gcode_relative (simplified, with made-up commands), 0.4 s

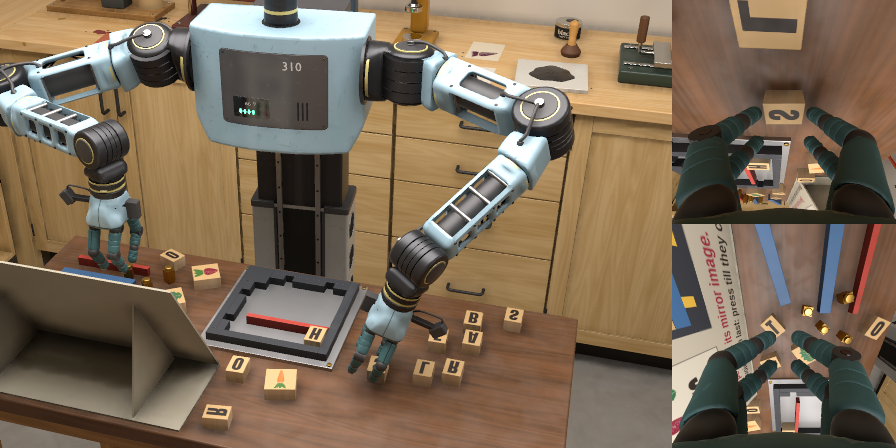R 355 -226 125, 0 0 -100, -100 9 0, 15, tips 19 -16 131, 19 16 131, -19 16 131, -19 -16 131. L 426 227 32, -2 -34 -94, 100 -5 0, 46, tips 19 31 131, 19 -31 131, -19 -31 131, -19 31 131. Base. Camera 1584 391 991, -84 -16 -51, -19 98 0

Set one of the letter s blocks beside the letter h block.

T1 G91 G1 X0.0 Y0.0 Z0.0 A0.0 B0.0 C0.0 S14.8
T2 G91 G1 X0.0 Y0.0 Z0.0 A0.0 B0.0 C0.0 S35.3
T2 M100 (thumb) 0.0 -6.1 0.0
T2 M100 (index) 0.0 5.3 0.0
T2 M100 (middle) 0.0 4.7 0.0
T2 M100 (ring) 0.0 -4.8 0.0
